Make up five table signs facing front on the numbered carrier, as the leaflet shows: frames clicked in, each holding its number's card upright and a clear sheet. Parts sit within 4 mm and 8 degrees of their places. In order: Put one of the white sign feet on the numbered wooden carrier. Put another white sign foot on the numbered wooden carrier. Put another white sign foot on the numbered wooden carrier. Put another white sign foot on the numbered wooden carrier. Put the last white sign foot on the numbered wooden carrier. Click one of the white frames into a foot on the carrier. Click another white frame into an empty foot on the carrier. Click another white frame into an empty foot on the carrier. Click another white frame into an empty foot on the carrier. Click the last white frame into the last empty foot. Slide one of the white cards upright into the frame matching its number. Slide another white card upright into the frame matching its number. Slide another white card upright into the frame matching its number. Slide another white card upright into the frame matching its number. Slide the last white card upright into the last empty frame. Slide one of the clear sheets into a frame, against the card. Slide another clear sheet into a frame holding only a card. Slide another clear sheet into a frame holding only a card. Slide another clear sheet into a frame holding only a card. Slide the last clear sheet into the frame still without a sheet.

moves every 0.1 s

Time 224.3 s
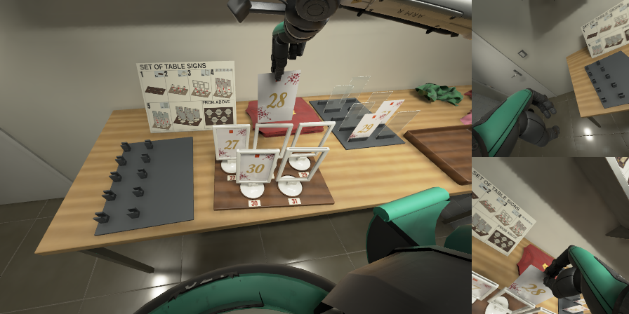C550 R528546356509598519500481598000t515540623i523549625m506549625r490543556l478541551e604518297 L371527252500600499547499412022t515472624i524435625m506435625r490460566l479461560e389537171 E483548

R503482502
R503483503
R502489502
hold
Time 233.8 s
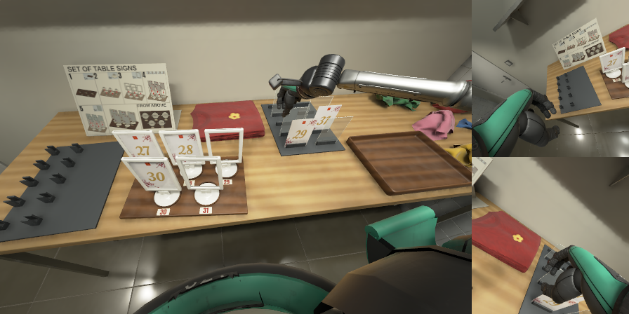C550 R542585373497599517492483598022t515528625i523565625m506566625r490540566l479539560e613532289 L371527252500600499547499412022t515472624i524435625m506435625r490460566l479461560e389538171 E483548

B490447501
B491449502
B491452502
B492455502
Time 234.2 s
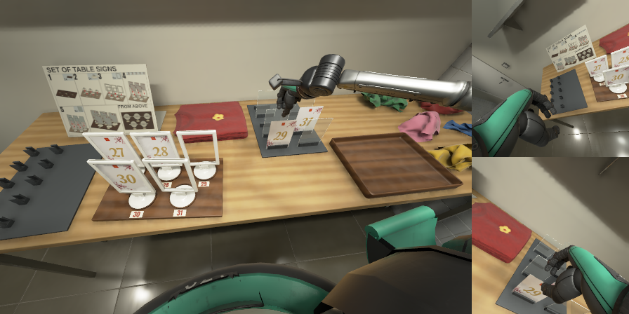C550 R542585373497599517492483598022t515528625i523565625m506566625r490540566l479539560e613532289 L371527252500600499547499412022t515472624i524435625m506435625r490460566l479461560e389538171 E483548

B492459501
B493463501
B494467501
B495472501
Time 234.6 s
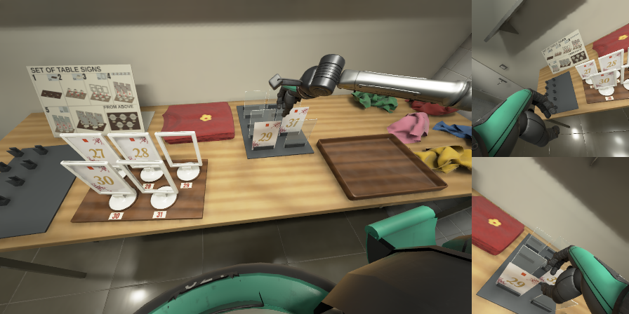C550 R542585373497599517492483598022t515528625i523565625m506566625r490540566l479539560e613532289 L371527252500600499547499412022t515472624i524435625m506435625r490460566l479461560e389538171 E483548

B496477501
B496482500
B497487500
B498492500
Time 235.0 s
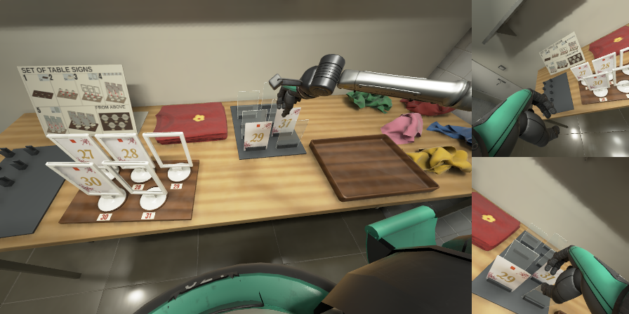C550 R542585373497599516492483598022t515528625i523565625m506566625r490540566l479539560e613532289 L371527252500600499547499412022t515472624i524435625m506435625r490460566l479461560e389537171 E483548

hold
hold
hold
hold
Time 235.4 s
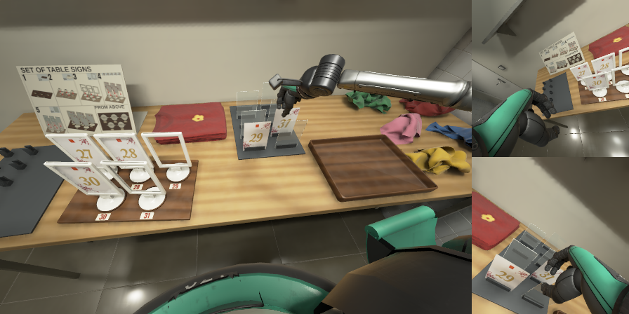C550 R542585373497599517492483598022t515528625i523565625m506566625r490540566l479539560e614532289 L371528252501600499547499412022t515472624i524435625m506435625r490460566l479461560e389537171 E483548

hold
hold
R507504511500500502500
R513508523500499504500
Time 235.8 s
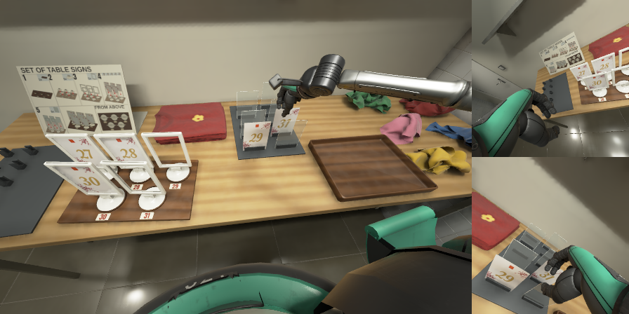C550 R543585375496599517492483598022t515528625i523565625m506566625r490540566l479539560e613532289 L371527252500600499547499412022t515472624i524435625m506435625r490460566l479461560e389538171 E483548

R521512534501499506500
R525513540501499507500
R527515542501499508500
R525513540501499508500
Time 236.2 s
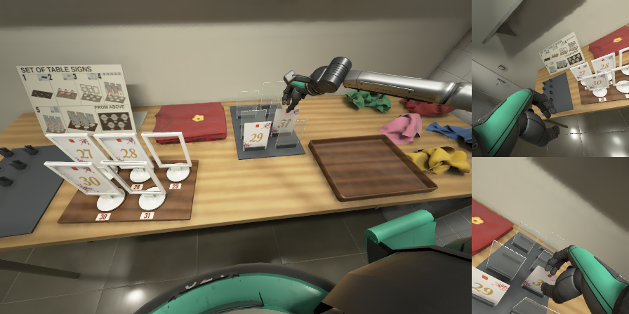C550 R550590388489598517492483598022t515528625i523565625m506566625r490540566l479539560e612534291 L371528252501600499547499412022t515472624i524435625m506435625r490460566l479461560e389537171 E483548

R519511531502500506500
R514507522502500504500
R507503511
R503500505
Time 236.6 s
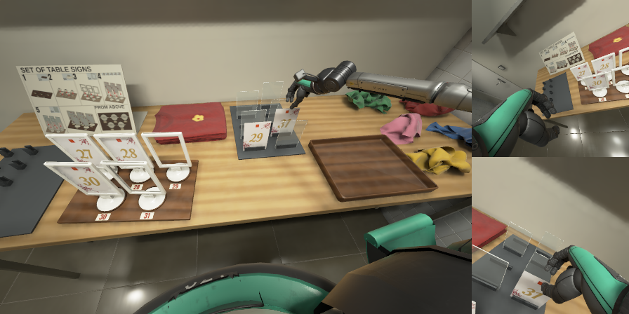C550 R557594399481597518493481598022t515528625i523565625m506566625r490540566l479539560e609535294 L371528252500600499547499412022t515472624i524435625m506435625r490460566l479461560e389537171 E483548

hold
hold
hold
R499509501
R497518502t500503500i500498500m500498500
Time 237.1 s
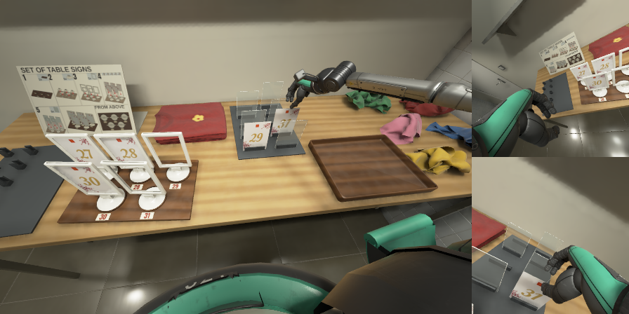C550 R557595400481596518493480598022t515528625i523565625m506566625r490540566l479539560e609535295 L371528252500600499547499412022t515472624i524435625m506435625r490460566l479461560e389538171 E483548

R497523502t500506500i500495500m500496500
R499519502m500496500
R500511500t500505500i500495500m500496500
Rt500505500i500495500m500496500
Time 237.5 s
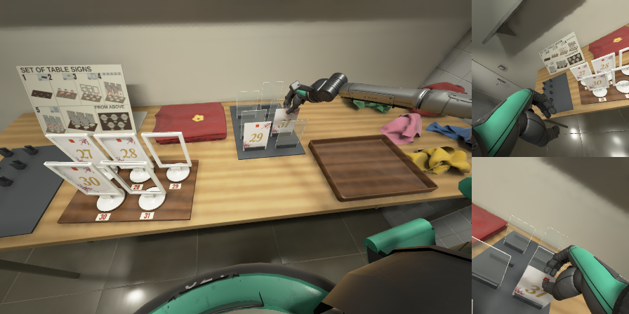C550 R556603400481597518493480598011t515534625i523560625m506561625r490540566l479539560e607537296 L371528252500600499547499412022t515472624i524435625m506435625r490460566l479461560e389537171 E483548

Rt500505500i500495500m500496500
R500500500t500505500i500495500m500495500
Rt500505500i500495500m500495500
Rt500504500i500495500m500495500
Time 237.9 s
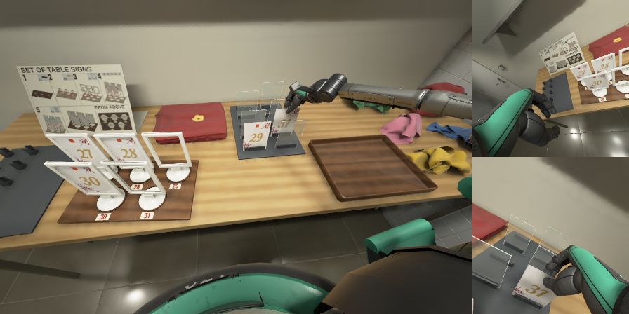C550 R556603400481596518493480598000t515540625i524554626m506555625r490540566l479539560e607537296 L371528252500600499547499412022t515472624i524435625m506435625r490460566l479461560e389538171 E483548

Rt500501500i500499500m500495500
Rt501510496i499495498m500497498r500500499l500500499
Rt503529486i496487493m499490493r500500497l500500498
Rt506542474i495479489m499482488l501500497
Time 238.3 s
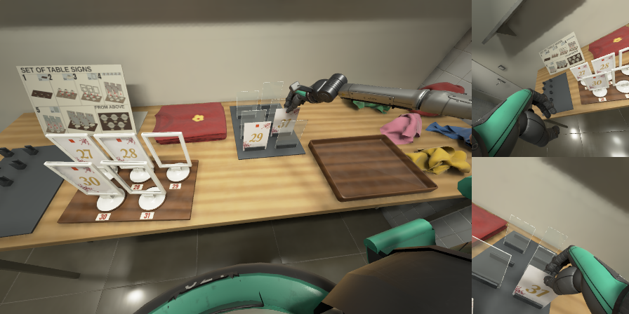C550 R556603400481596518493480598000t514543624i522553625m505553625r490540564l479539558e607537296 L371528252500600499547499412022t515472624i524435625m506435625r490460566l479461560e389537171 E483548

Rt507543471i494476487m499480486r500500497
Rr500500497l501501497
R500497500t508541473r500500497
R500487500r500500497l500500498
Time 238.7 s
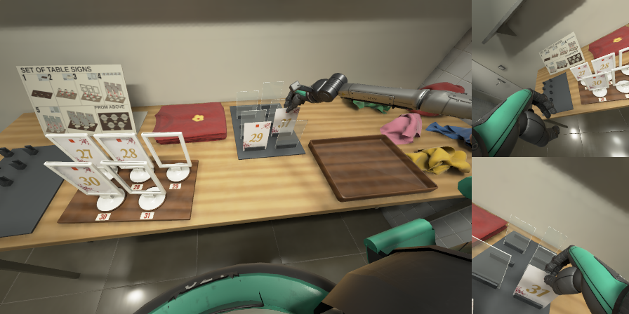C550 R556602400481596518493480598000t515544623i524553625m506553624r490540561l479540555e607537296 L371528252500600499547499412022t515472624i524435625m506435625r490460566l479461560e389537171 E483548

R500475500r500500497l500500498
R499463499
R496455497r500501498l500501498e505485495
R491449494e503485497
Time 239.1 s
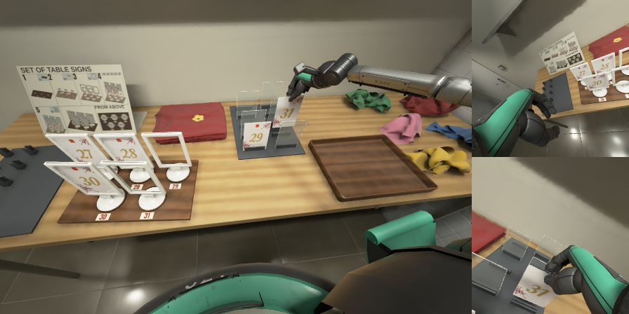C550 R555587400481596518493480598000t515544623i524553625m506553624r491540558l479540552e609533294 L371527252500600499547499412022t515472624i524435625m506435625r490460566l479461560e389537171 E483548

R485446491499501500500
R482446489499501499500r499501499l500501499
R479447488
R470458483
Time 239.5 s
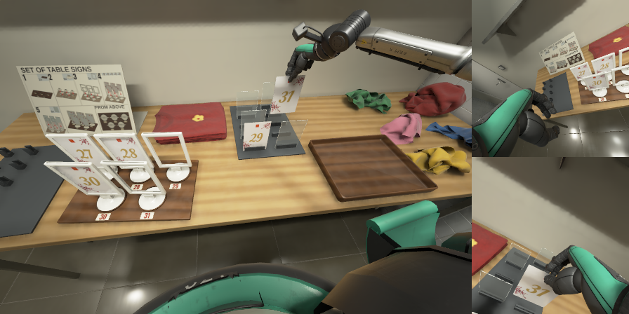C550 R548566395482597518494480598000t515544623i524553625m506553624r490541557l478541551e610529294 L371528252500600499547499412022t515472624i524435625m506435625r490460566l479461560e389537171 E483548

R461470478500501500500r500501499l500501499
R454481474500502499500
R451485472500502498500
R449487472500502498500e483486515
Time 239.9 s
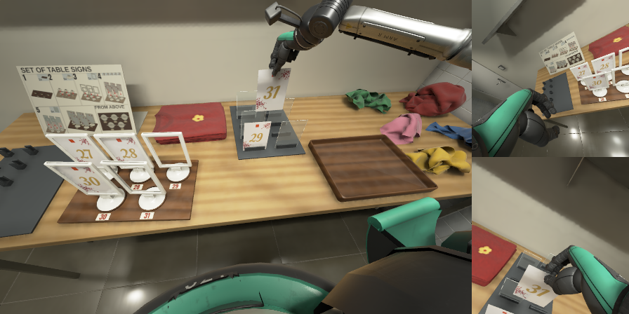C550 R529558385484597519496480598000t515544623i524553625m506553624r490542556l478542551e606526297 L371528252500600499547499412022t515472624i524435625m506435625r490460566l479461560e389537171 E483548

R449487472500502499500e480487517
R450487472500502499500e477487518
R450488471e473487519
R450487471500501498500e469484519
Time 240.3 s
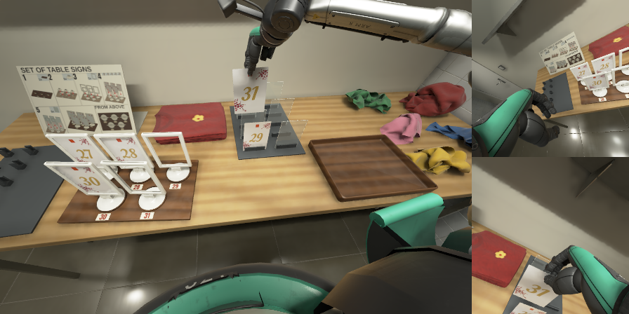C550 R509553373486597520498480598000t515544623i524553625m506553624r490542556l478542551e597520304 L371528252500600499547499412022t515472624i524435625m506435625r490460566l479461560e389538171 E483548

R450487471500502498500e465483519
R450487471e461484518
R450487471500502499500e458483516
R450489471e454484514
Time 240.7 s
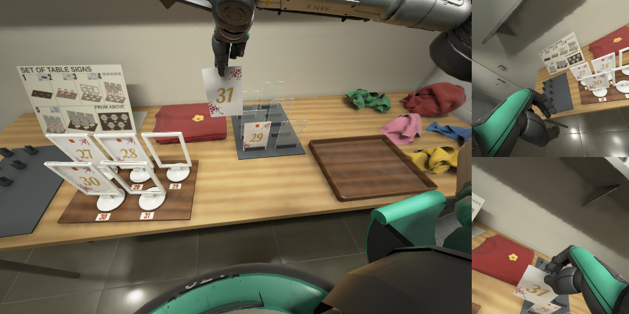C550 R489548362488597521501479598000t515544623i524553625m506553624r490542556l478542551e582514312 L371528252500600499547499412022t515472624i524435625m506435625r490460566l479461560e389538171 E483548

R450488471500501499500e452484511
R450489471500501499500e450483507
R450490471500502499500e447485504
R450490471500502499500
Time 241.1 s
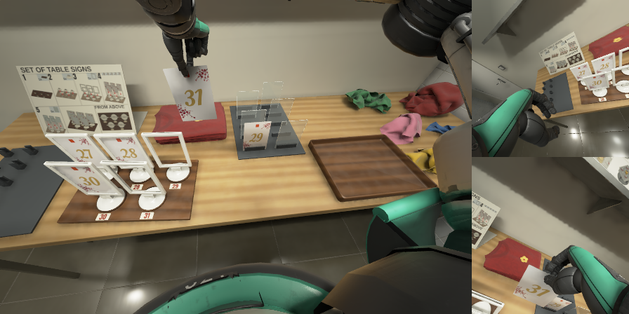C550 R469543350490597521503479598000t515544623i524553625m506553624r490542556l478542551e562507315 L371527252500600499547499412022t515472624i524435625m506435625r490460566l479461560e389537171 E483548

R450491471500502498500
R450492471
R449494471500501499500
R450494471500502499500
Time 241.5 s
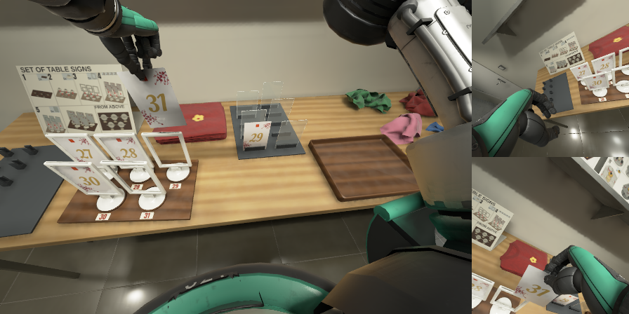C550 R449541339493598521504479598000t515544623i524553625m506553624r490542556l478542551e540503312 L371527252500600499547499412022t515472624i524435625m506435625r490460566l479461560e389537171 E483548

R450494470501502499500
R450495471501502499500
R453497472500502499500
R463500478t507540473i493476486r500501500
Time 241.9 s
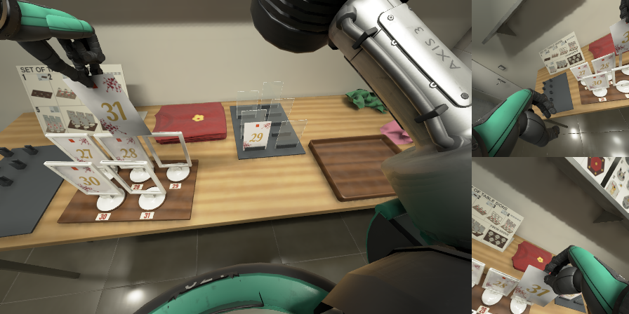C550 R430539327496598522507479597000t515544623i524553625m506553624r490542556l478542551e518502303 L371527252500600499547499412022t515472624i524435625m506435625r490460566l479461560e389537171 E483548

R476503485
R489503494
hold
hold
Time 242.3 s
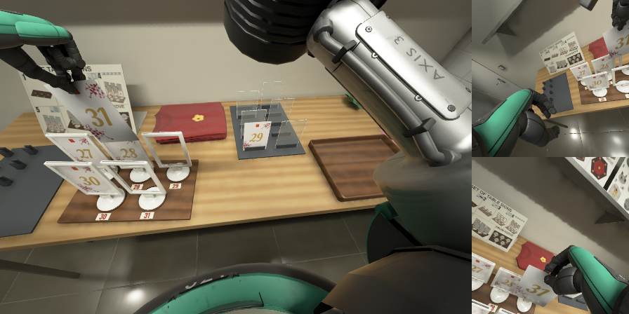C550 R425540325496597522507479597000t515544623i524552625m506553624r490543556l478542551e511503298 L371527252500600499547499412022t515472624i524435625m506435625r490460566l479461560e389537171 E483548

hold
hold
hold
hold
hold
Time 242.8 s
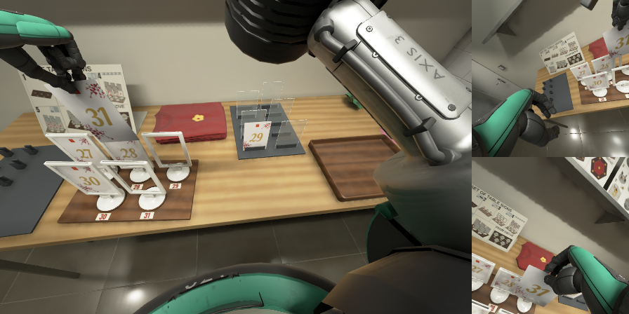C550 R425540325496597522507478597000t515544623i524552625m506553624r490543556l478542551e511503299 L371527252501600499547499412022t515472624i524435625m506435625r490460566l479461560e389537171 E483548

hold
hold
R501502493
R502504487
R503504484
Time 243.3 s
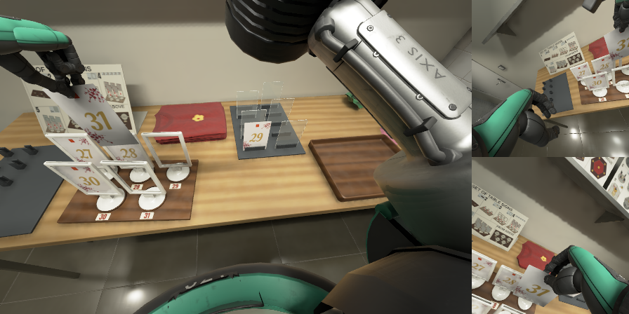C550 R425541322495597522507478597000t515544623i524552625m506553624r490543556l478542551e511503299 L371527252501600499547499412022t515472624i524435625m506435625r490460566l479461560e389537171 E483548

R503503487
R502502492
hold
hold
hold
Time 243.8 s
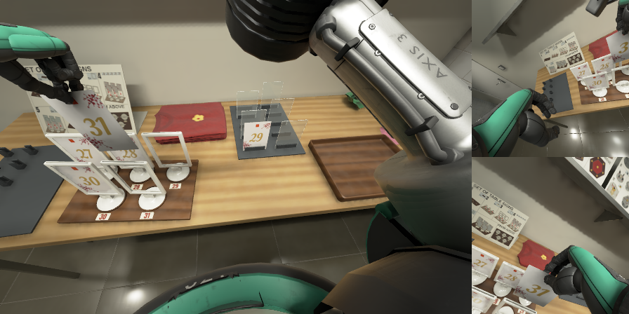C550 R426542319495597522507478597000t515544623i524552625m506553624r490543556l478542551e511503299 L371527252501600499547499412022t515472624i524435625m506435625r490460566l479461560e389537171 E483548

hold
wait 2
R500507495
R500514491
R500517493
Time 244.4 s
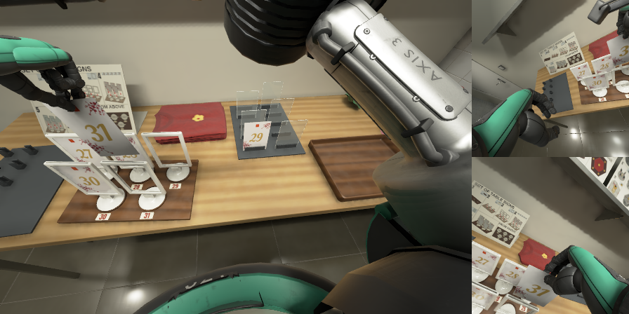C550 R426545317495597522507478597000t515544623i524552625m506553624r490543556l478542551e511503299 L371527252500600499547499412022t515472624i524435625m506435625r490460566l479461560e389537171 E483548

R500514498
R500508501t507540474i493475486m499479487
hold
hold
hold
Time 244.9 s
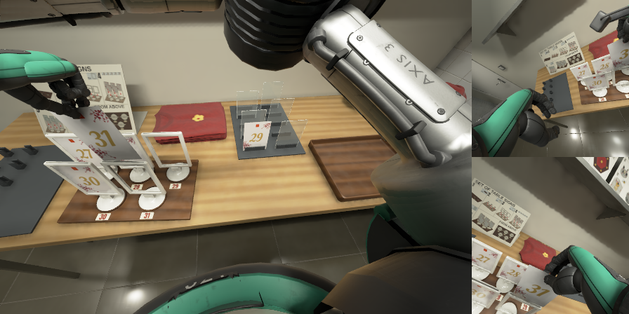C550 R426548317495597522507478597000t515544623i524552625m506553625r490543556l478542551e510505299 L371527252501600499547499412022t515472624i524435625m506435625r490460566l479461560e389537171 E483548

hold
R501501500
R501503501
R501504501
R500504501
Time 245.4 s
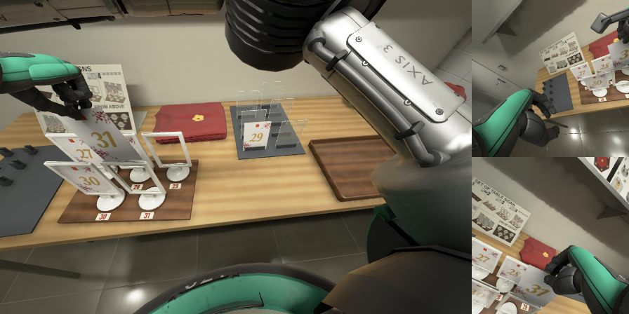C550 R426549317495597522507478597000t515544623i524552625m506553625r490543556l478542551e511505300 L371527252501600499547499412022t515472624i524435625m506435625r490460566l479461560e389537171 E483548

R500504501
R500504501
R499504500
R498504500
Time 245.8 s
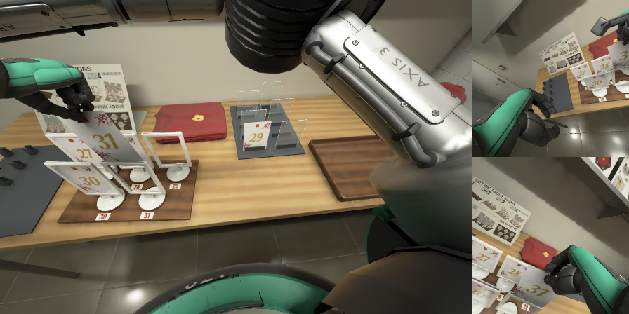C550 R426551317495597522507478597000t515544623i524552625m506553625r490543556l478542551e510506300 L371527252501600499547499412022t515472624i524435625m506435625r490460566l479461560e389537171 E483548

R496504499
R497504499
R498505499
R500506500
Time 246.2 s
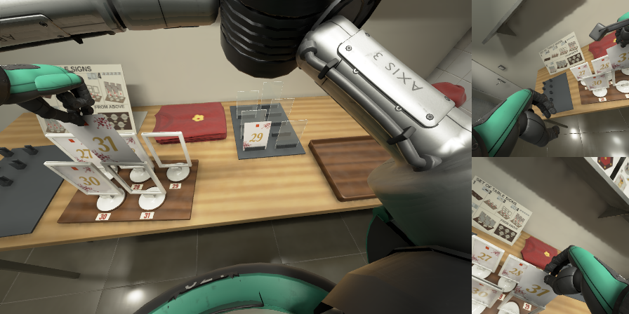C550 R425553317496597522507478597000t515544623i524552625m506553625r490543556l478542551e509507299 L371527252501600499547499412022t515472624i524435625m506435625r490460566l479461560e389537171 E483548

R501506500
R501505500
hold
hold
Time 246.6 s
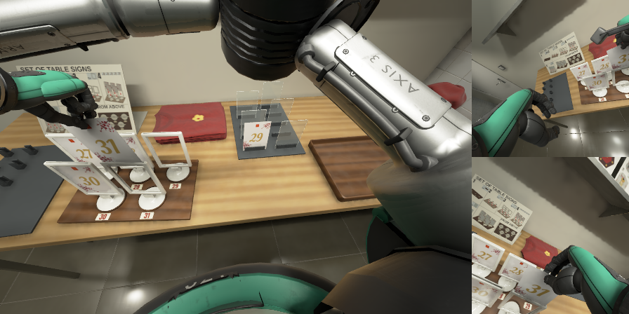C550 R425555317496597522507478597000t515544623i524552625m506553625r490543556l478542551e509508300 L371527252500600499547499412022t515472624i524435625m506435625r490460566l479461560e389537171 E483548

hold
R505504500500500504500e508505509
R511510500500499507500t507539475i493474485m498479486
R515514501500499509500
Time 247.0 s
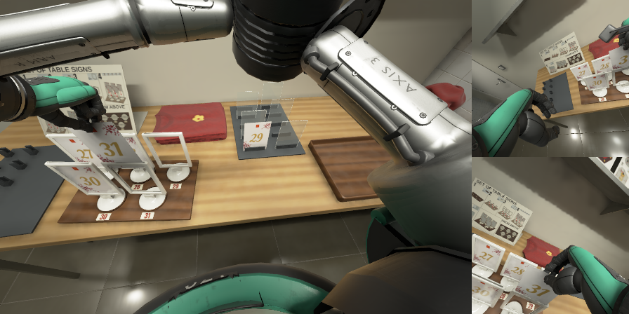C549 R427558317489597522508479597000t515544623i524552625m506553625r490543556l478542551e512509303 L371528252501600499547499412022t515472624i524435625m506435625r490460566l479461560e389538171 E483548

R514516501500499509500
R508522501e510518513
R502528500e501525509
R499533500e496533507
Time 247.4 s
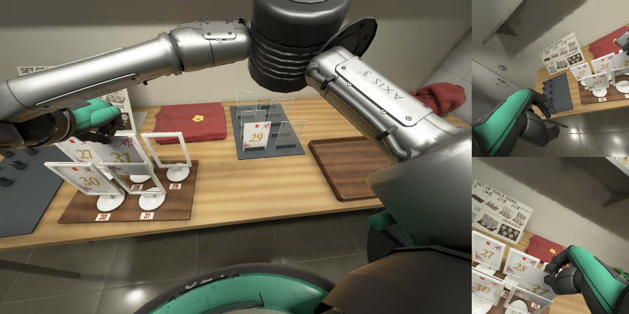C550 R430567317483596522508479598000t515544623i524552625m507553624r490543556l478542551e517516308 L371528252500600499547499412022t515472624i524435625m506435625r490460566l479461560e389538171 E483548

R500532500e497530506
R501530501498500500500e499531505
R501526502496500500500e502529505
R501522502
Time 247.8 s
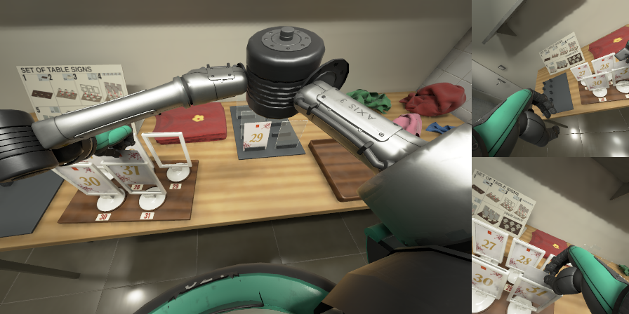C550 R430579317483597518508483598000t515544623i524552625m507553624r490543556l478542551e517527310 L371527252500600499547499412022t515472624i524435625m506435625r490460566l479461560e389537171 E483548

R501521501
R500511500
hold
hold
hold
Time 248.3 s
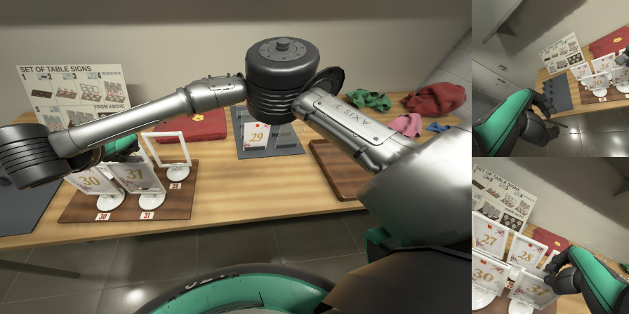C550 R430583317483597518508483598000t515544624i524552625m507553624r490543556l478542551e517530311 L371527252501600499547499412022t515472624i524435625m506435625r490460566l479461560e389537171 E483548

hold
hold
R500499500t505531483i495480490m498484490
R501498500t501511496i498493497m499494497
Rt500499500i500501500m501500500
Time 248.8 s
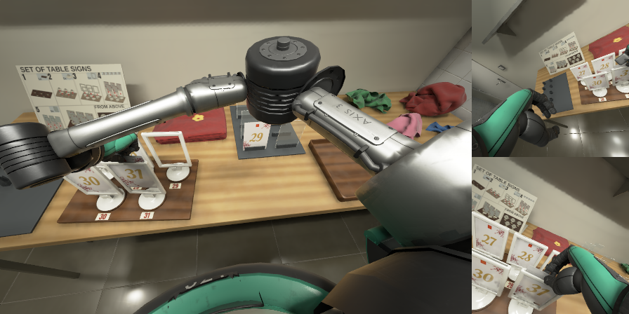C550 R430582317483597518508483598000t515543624i523553625m506554625r490543556l478542551e517530311 L371527252501600499547499412022t515472624i524435625m506435625r490460566l479461560e389537171 E483548

Rt500499500m501501500
Rt500499500i500502500m500502500
Rt500499499m500502499
Rt500494499i500505499m500506499r500499501l500499501
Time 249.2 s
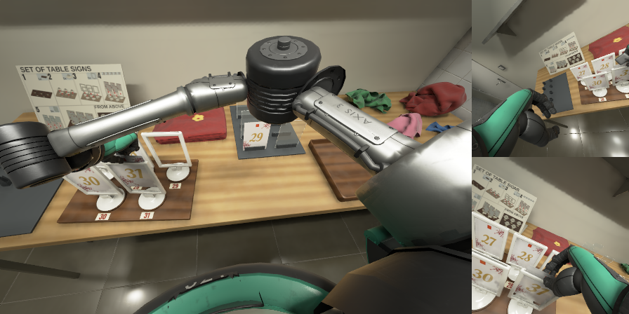C550 R430582317483597518508483598001t515540624i524555625m507556624r490543556l478542551e517530311 L371527252501600499547499412022t515472624i524435625m506435625r490460566l479461560e389537171 E483548

Rt500486500i500510500m500511501r500498504
Rt500489501m499508501l501498505
Rr500499507l501499503
R501498500l501499505
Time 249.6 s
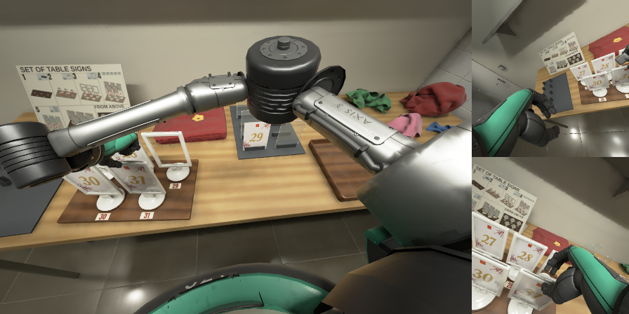C550 R430582317483597518508483598022t515528624i524565626m506565625r490540563l479540555e517530311 L371527252501600499547499412022t515472624i524435625m506435625r490460566l479461560e389537171 E483548

R503488501r500500504l500499504
R508477505r500500502l500499504
R523481514500499499500l500500502
R539493525500498498500r500500501
